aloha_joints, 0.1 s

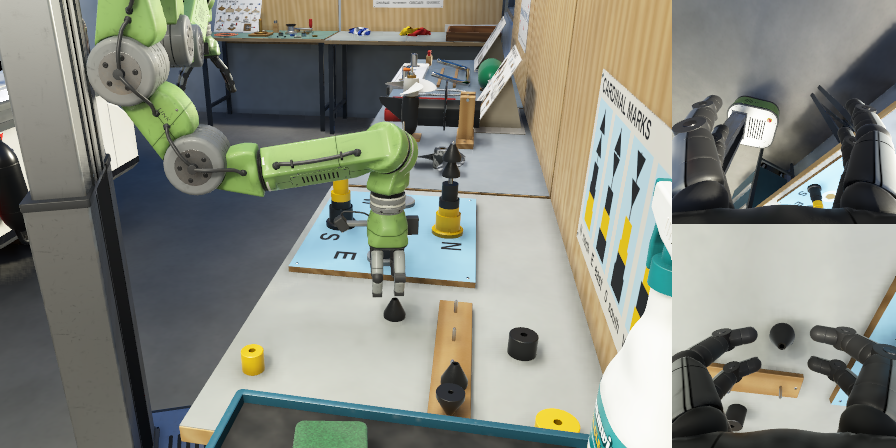R joints 10 -14 33 79 138 122 50, 432 -261 60, 0 0 -100, 22 98 0, 50, tips 18 -33 132, 18 33 132, -18 33 132, -18 -33 132. L joints 81 -11 78 48 116 152 -132, 146 622 257, 0 0 -100, 97 23 0, 126, tips 18 74 147, 18 -74 147, -18 -74 147, -18 74 147. Torso joints 807. Base. Camera 158 -1181 598, 18 90 -40, 98 -20 -1
[1.421, -0.197, 1.366, 0.830, 2.032, 2.657, -2.299, 1.00, 0.018, 0.074, 0.147, 0.018, -0.074, 0.147, -0.018, -0.074, 0.147, -0.018, 0.074, 0.147, 0.183, -0.242, 0.580, 1.380, 2.414, 2.122, 0.877, 0.40, 0.018, -0.033, 0.132, 0.018, 0.033, 0.132, -0.018, 0.033, 0.132, -0.018, -0.033, 0.132, 0.807, 0.000, 0.000, 0.000]

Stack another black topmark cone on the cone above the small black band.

[1.420, -0.198, 1.366, 0.830, 2.032, 2.657, -2.299, 1.00, 0.018, 0.074, 0.147, 0.018, -0.074, 0.147, -0.018, -0.074, 0.147, -0.018, 0.074, 0.147, 0.193, -0.167, 0.509, 1.310, 2.470, 2.022, 0.923, 0.34, 0.018, -0.030, 0.131, 0.018, 0.030, 0.131, -0.018, 0.030, 0.131, -0.018, -0.030, 0.131, 0.807, 0.000, 0.000, 0.000]
